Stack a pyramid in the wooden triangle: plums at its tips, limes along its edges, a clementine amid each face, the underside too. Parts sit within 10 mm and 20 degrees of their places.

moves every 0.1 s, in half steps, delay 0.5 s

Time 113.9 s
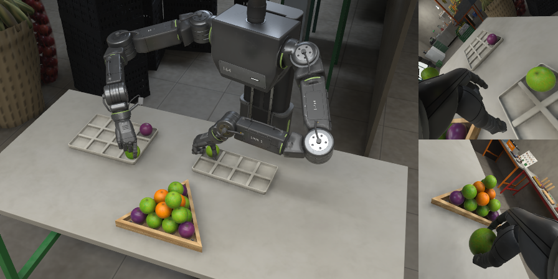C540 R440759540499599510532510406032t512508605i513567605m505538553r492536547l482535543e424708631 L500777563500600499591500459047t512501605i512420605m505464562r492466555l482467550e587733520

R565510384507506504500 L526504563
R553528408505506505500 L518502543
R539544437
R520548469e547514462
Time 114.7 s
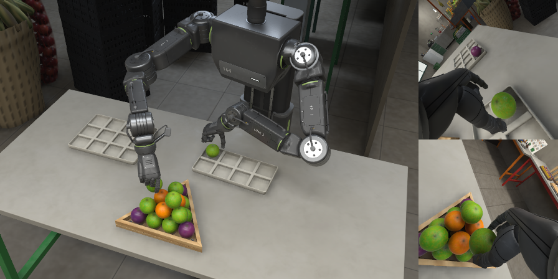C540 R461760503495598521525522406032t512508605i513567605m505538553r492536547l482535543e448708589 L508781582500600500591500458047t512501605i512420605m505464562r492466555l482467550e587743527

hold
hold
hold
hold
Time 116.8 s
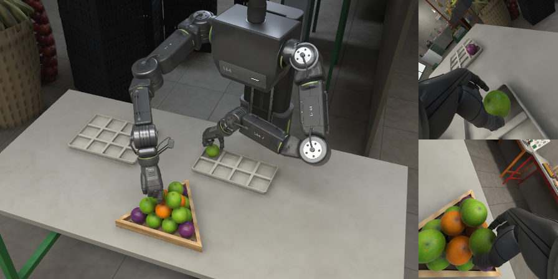C540 R461766501495598521525522406035t512507605i513570605m505538553r492536547l482535543e451710587 L507789582500600500590500457032t512492605i512430605m505464562r492466555l482467550e589745529

R497436526498494499500m500500505r500499505l500498504 Lr500500498
R490440559496482495500m500499504l500500503 L501498502m500500497r500500498l500500498
R483458594496470493500m500499504r500499504 L501490502t501488499r500500498l500500498
R478482620497462490500l500500501e414504601 L498470501
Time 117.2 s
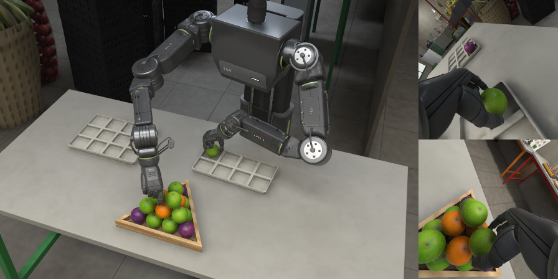C540 R461766501495598521525522406043t512502605i512576606m505538554r492535548l482535544e451709587 L507790582500600500590500457031t513491605i513432605m505464560r492466554l482467548e589745530

R476500631497458490500l500499502 L494444493m500500498r500500498l500499498
R478512635497458490500 L482426464e481456462
R477518633497458490500 L467420434e478438452
R477522633497458490500 L456424409m500499499r500499499l500499499
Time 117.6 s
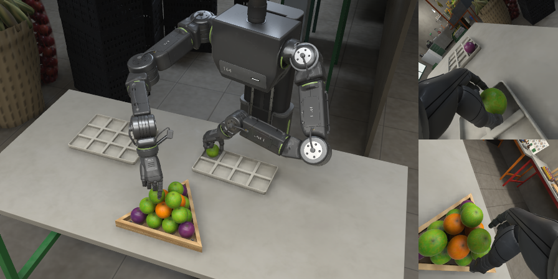C540 R461757506495598520530520407048t512498605i512580606m505537561r492534554l482534548e442707595 L507790582500600500590500457030t512490605i513432606m505463556r492466551l483467546e589745530

R476526631497458490500 L448430396
R478528631495458491500 L446438390
R478530631495458491500 L446442388
R478532631495458491500 L445446387m500500499r500499499l500499499
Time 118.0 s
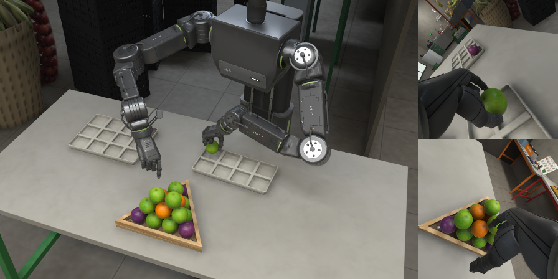C540 R456757530495599515555515418048t512498605i512580606m505537562r492533555l482533550e429709614 L505780577500600500590500457030t513490605i513432606m505463554r492467549l482466544e587740525

R478534631496458493500 L445450385
R480536628496458493500 L442454383
R480536628496458495500 L442458383
R480538628496458495500 L442462383
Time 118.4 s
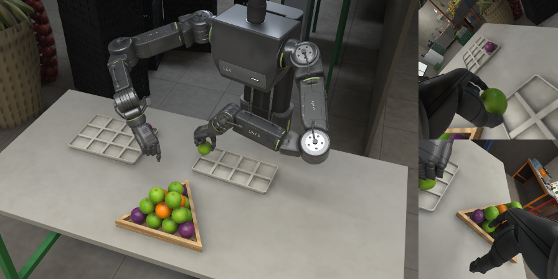C540 R452761552496599511574510433048t512498605i512580606m505537562r492533555l482533550e424712634 L496769559500600500590500457031t513490605i513432606m505463553r492466548l482466543e584729518

R478538629496458495500 L444470381
R477538627495458495500 L444480381
R479538626495458495500 L445494385
R479540626495458497500 L456522410
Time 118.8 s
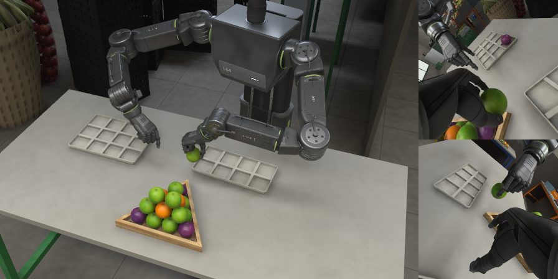C540 R449766570498600507586506450048t512498605i512580606m505537562r492533555l482533550e423712652 L487762542500600500590500457031t513490605i513432606m505463553r492465547l482465542e578722515

R481540624495458497500 L473544439
R484536606496464499500 L488552470e476512511
R488528584498472499500 L499542488
R494516552 L503526497
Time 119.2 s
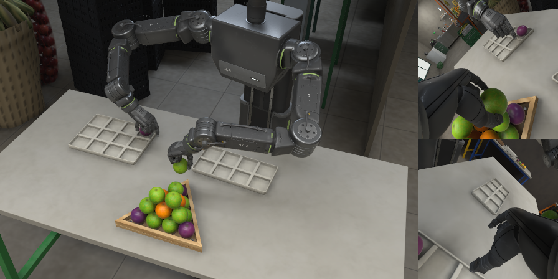C540 R444774594499600503597502475048t512498605i512580606m505537562r492533555l482533550e425709666 L475757519500600501590500457030t513490605i513432606m505463552r492465547l482465542e569719515

hold
R502502506500498500500
R502500501
hold
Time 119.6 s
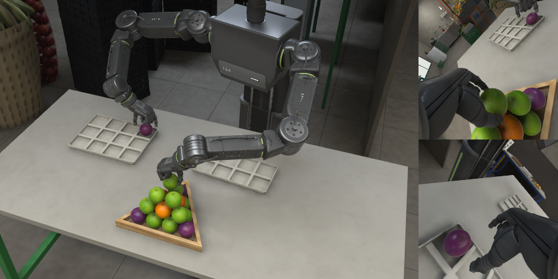C540 R441779611500600500600500494048t512498605i512580606m505537562r492533555l482533550e427705676 L471763511500600500590500457030t513490605i513432606m505463552r492465547l482465542e563720517

hold
hold
hold
R503498497 L504496501
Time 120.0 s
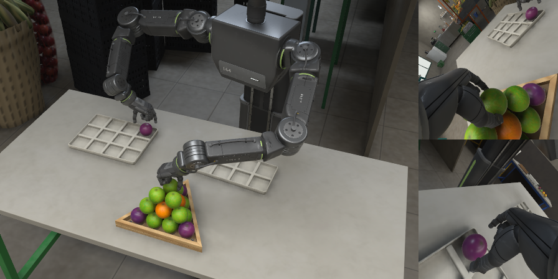C540 R440781615500600500600500499048t512498605i512580606m505537562r492533555l482533550e428705678 L472766511500600500590500457030t513490605i513432606m505463552r492465547l482465542e563720517

R505498496
hold
L504498499
hold
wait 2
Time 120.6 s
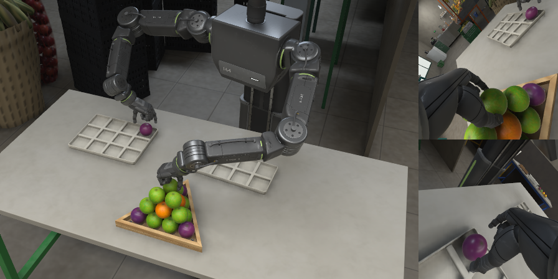C540 R440781615500600500600500499048t512498605i512580606m505537562r492533555l482533550e428705677 L472766511500600500590500457030t513490605i513432606m505463552r492465547l482465542e563720517

R502530501t500505500i500495500 L504502501t501494500i500506500
R502556501t500510500i500490500 L504504501t499500500i500501500
R502560501t500511500i500489500e493520475 Lt500501500i500499500
R502540501t500510500i500490500e494512479 Lt500501500i500499500
R502518499t501500500i500499500e497506488 Lt500502500i500498500
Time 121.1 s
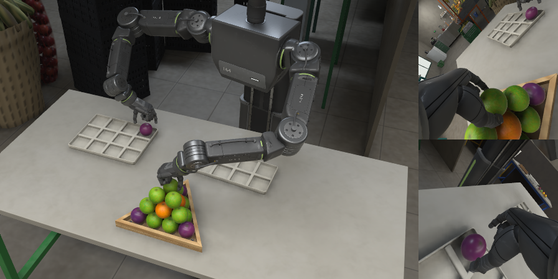C540 R441781615500600500600500499048t512498605i512580606m505537562r492533555l482533550e428705677 L472766511500600500590500457030t513490605i513432606m505463552r492465547l482465542e563720517

Rt501504500i501495500m500500498r500501499l501500499 L504496501t500502500i500497500
Rt500508500i501492500m500500497r500500497l501500498 L502488501t500508500i500492500m500501504r500501503l500501503
Rt500510499i501492499 L502476501t500508500i500491500m500501506l500501502
Rt500514499i501489499m500500497r500500498l501500498 L502462501m500501507r500502504l501502505
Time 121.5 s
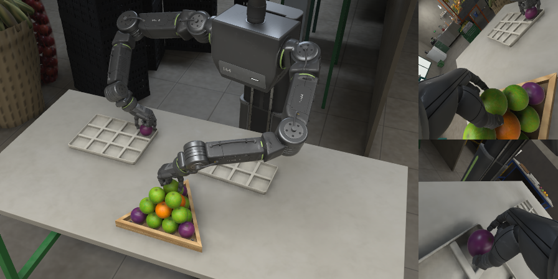C540 R441790615501600500600499499033t512508605i512570606m505537562r492533555l482533550e427708674 L472766511500600500590500457034t513493605i512430606m505463552r492465547l482465542e564721517

Ri501488498r500500498l501500498 L505452503m500500505r500501505l500500503
R502496501t500513499i501487499m500500497r500500498 L514448506m500500504l500500503
R502488501r500500498l500500498 L524450510r500499503
R503466497m500500498r500500498l500500498 L536460517l501501502
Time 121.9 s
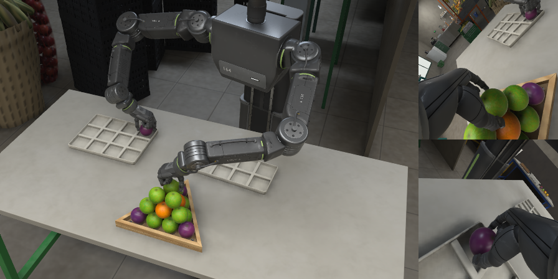C540 R441790615500600500600500499032t513508605i513568606m505537559r492533553l482533549e427708674 L472765511500600500590500457044t512499605i512422606m505464556r492466549l482466544e564720517

R507444488500504500500m500500498r500500498l500500498 L543468521
R515428456500512500500 L548478524l500500501
R523422425500520500500 L553482525l500500501
R529428396500528500500t501513498m500501499r499501499l500501499 L553488525
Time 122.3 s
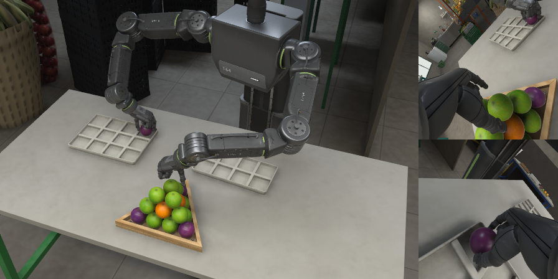C540 R441790615500600500600500499030t512510605i513567606m505537556r492533551l483533546e427708674 L473757512500600499590500457047t512502605i512420606m505464562r492467554l482466548e566717515

R532434383500532500500 L553492525502500499500
R533440379500534500500 L553494525
R534442376500534500500 L553494527e551494496
R536446376500534500500 L555496526
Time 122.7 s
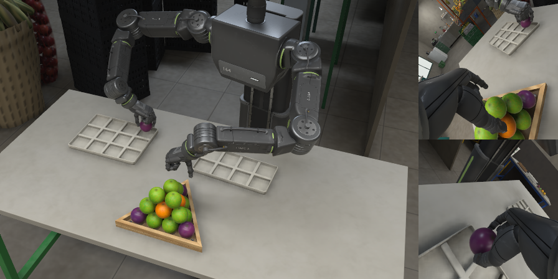C540 R442780609500600500600500494030t512510605i513567606m505537554r492533549l483533544e427706674 L481753515500600499590500457047t512502605i512420606m505464562r492466555l482467550e574716514

R536448376500534500500e489512408 L555496526
R535450374498534501500e492508405 L553498527
R535452374498534501500e497504399 L553498527
R535454374498534501500e502504398 L553500527
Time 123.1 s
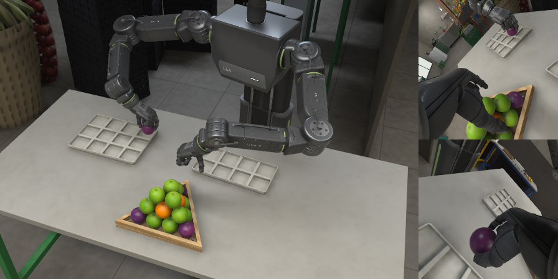C540 R448768586500600501596500473030t512510604i513567606m505538553r492534548l482534544e424709664 L490751520500600500590500457047t512502605i512420606m505464562r492466555l482467550e583716513

R535456374498534501500e508500394 L554500529
R535458372498536501500e513496392 L554500529
R537460371498536501500e519492391 L553500527
R534462370498536501500 L551502527
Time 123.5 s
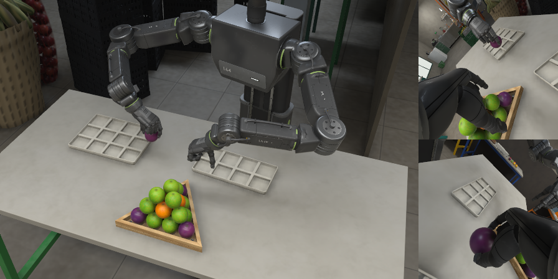C540 R453761567500600501590500457030t512510604i513567606m505538553r492534548l482534544e422711648 L498751524500600500590500457047t512502605i512420606m505464562r492466555l482467550e592715513

R534466370498536501500 L551502527
R534470370496536501500 L551502527
R536474369497536503500t502512499i500488498m500500499r500501499l500501499 L553500527
R536480369497536503500 L554500529
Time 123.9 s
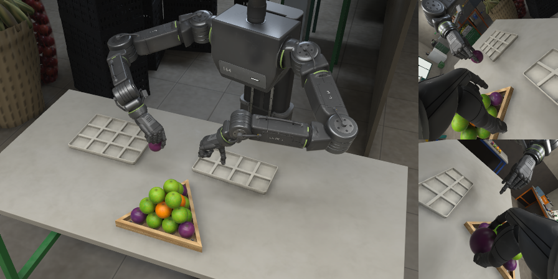C540 R459754546501600501579500439030t512510604i513567606m505538553r492534548l482534544e424711630 L507751528500600500590500457047t512502605i512420606m505464562r492466555l482467550e601715514

R535492374499534502500 L549500528
R528516399498528501500e561492414 L535500519
R518538431498520501500e548506443 L518500512
R507546465t500512499r500501500
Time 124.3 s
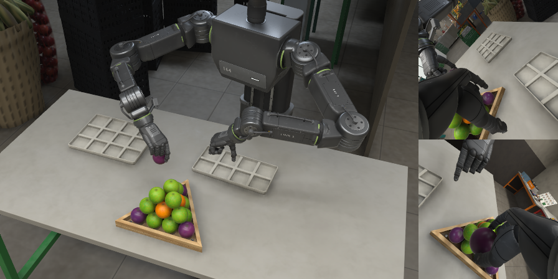C540 R465748520501600501563500422030t513510604i512567606m505538553r492535548l482534543e431709611 L516752533500600500590500457047t512502605i512420606m505464562r492466555l482467550e609713517

R499542488
hold
R499512504
R499502504499502502500
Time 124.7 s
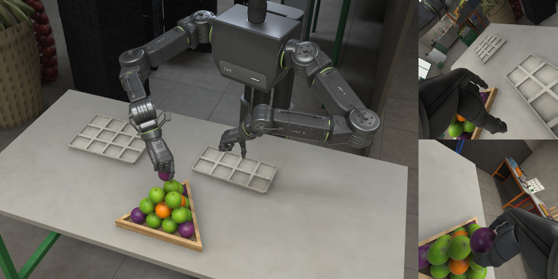C540 R470751504501600501551500414030t514510604i512567605m505538552r492535547l482535543e441707596 L522752535500600500590500457047t512502605i512420606m505464562r492466555l482467550e616712519

hold
Rt499513499i502489499
hold
hold
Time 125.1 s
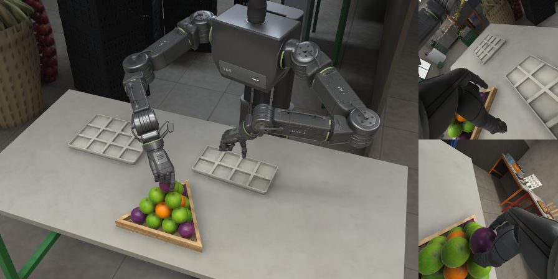C540 R470755503501600500550500413030t513510604i512567605m505538552r492536547l482535543e443709595 L522752536500600500590500457047t512502605i512420606m505464562r492466555l482467550e616712519

hold
R499498504 L497500503
hold
hold
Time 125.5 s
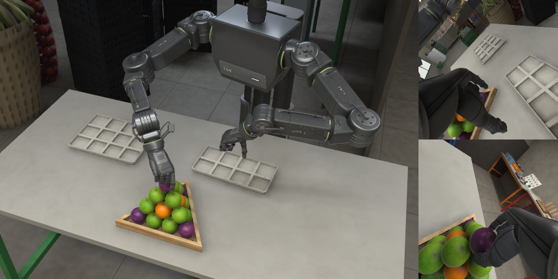C540 R470755503500600500549500413030t512510605i513567605m505538552r492536547l482535543e442709595 L522752536500600500590500457047t512502605i512420606m505464562r492466555l482467550e616712519

R499498504
hold
hold
R499502504t500506500i500494500
R499506504t501500500i500499500
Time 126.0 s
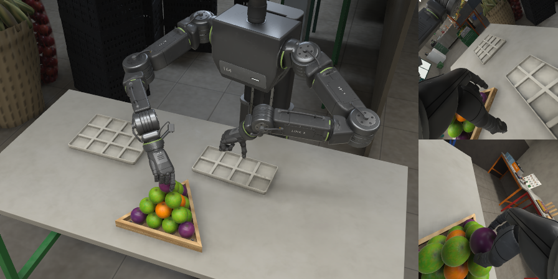C540 R470755503500600500549500413030t512510605i513567605m505538552r492536547l482535543e442709595 L522752536500600500590500457047t512502605i512420606m505464562r492466555l482467550e615712519

Rt500499500i500501500
Rt500499500i500501500
Rt499498500i500502500
R501496504t500498500i500502500
R501488504t500492500i500508500m500499504r500500501l500500502
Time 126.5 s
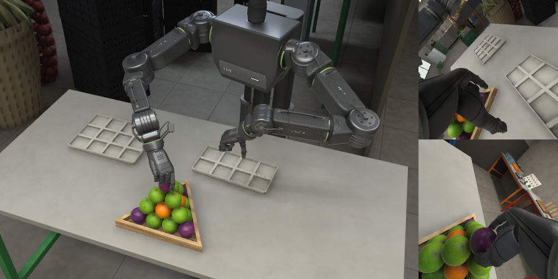C540 R469756503500600500549500413031t512509605i513568606m505538552r492536547l482535543e442710595 L522752536500600500590500457047t512502605i512420606m505464562r492466555l482467550e615712519

R501474504t501491500i500509500m500500505r500498505l500499503
R498450509t501494500m500500506l500498505
R495430518m500500505r500499503
R485428544m500499504r500500502l500500502
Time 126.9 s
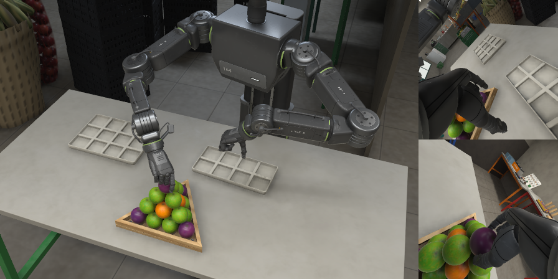C540 R469756503500600500549500413035t512507605i513571606m505538552r492536547l482535543e442710595 L522752536500600500590500457047t512502605i512420606m505464562r492466555l482467550e615712519

R476438571m500499503r500500502l501500501 L499498504
R469460596m500500502l501500501
R464474608r500500502l500500501e440488591
R463488612l500500501e446492596
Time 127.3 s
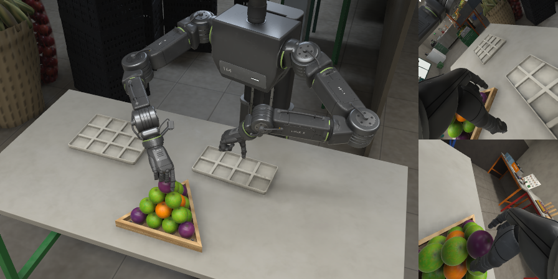C540 R469748504500600500549500413047t513499605i513580606m505537560r492534552l482533548e441707596 L522752536500600500590500457047t512502605i512420606m505464562r492466555l482467550e615712519

R465496612l500500501
R465502612r500500501
R466504609
R469504596
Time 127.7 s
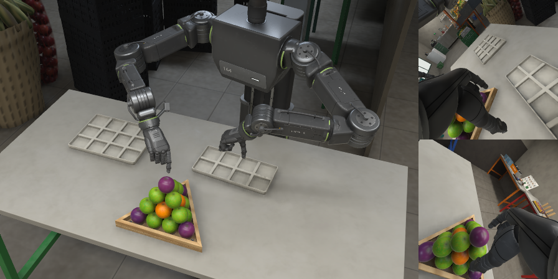C540 R465741517499600499549500413047t513499605i513580606m505537562r492534554l482533549e432704608 L521752536500600500590500457047t512502605i512420606m505464562r492466555l482467550e615712519

R475504580
R485502550
R492500525
hold
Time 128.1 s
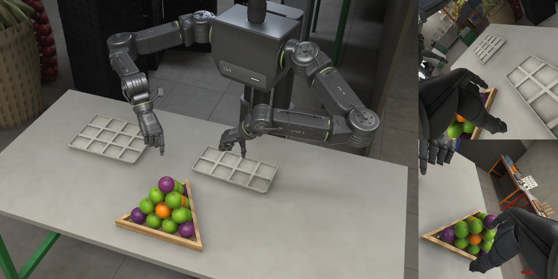C540 R459741535499600499549499413047t513499605i513580606m505537562r492534555l482533550e424703626 L521752536500600500590500457047t512502605i512420606m505464562r492466555l482467550e615712519

hold
hold
hold
hold
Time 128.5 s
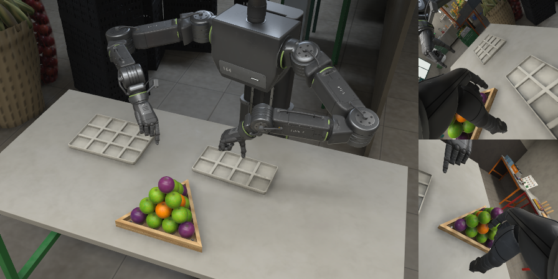C540 R455741545500600499549500413047t513499605i513580606m505537562r492534556l482533550e422704636 L521752536500600500590500457047t512502605i512420606m505464562r492466555l482467550e615712519

hold
R502500501
hold
hold
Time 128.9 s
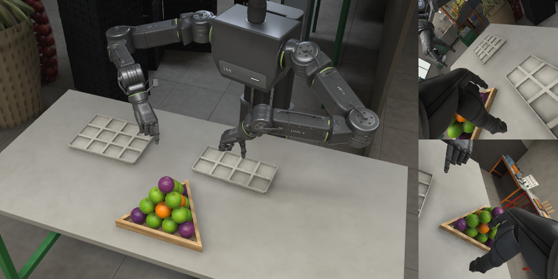C540 R455741545500600500549500413047t513499605i513580606m505537562r492534556l482533550e422703636 L521752536500600500590500457047t512502605i512420606m505464562r492466555l482467550e615712519

hold
hold
hold
hold
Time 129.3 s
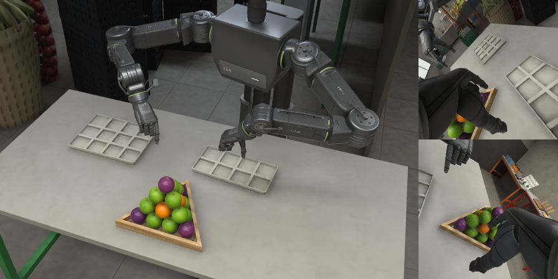C540 R455741545500600500549500413047t513499605i513580606m505537562r492534556l482533550e422704636 L521752536500600500590500457047t512502605i512420606m505464562r492466555l482467550e615712519

hold
hold
hold
hold
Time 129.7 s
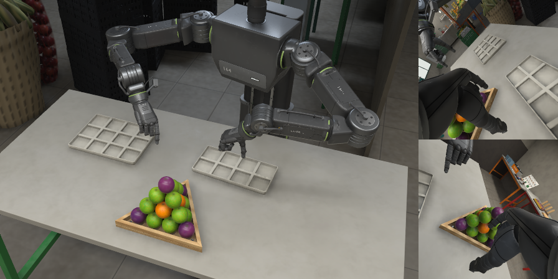C540 R455742545500600500549500413047t513499605i513580606m505537562r492534556l482533550e422704636 L521752536500600500590500457047t512502605i512420606m505464562r492466555l482467550e615712519

done
